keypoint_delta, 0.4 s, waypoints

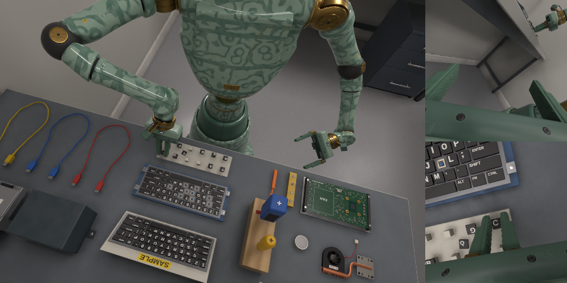R -118 776 391, -9 94 -32, -96 0 28, 15. L 435 911 471, -92 9 -39, -38 -51 77, 110. Base. Camera 1658, 6 87 49, 100 -7 0

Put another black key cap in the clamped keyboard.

R525483473486500504515499496 L500500500 B500500500
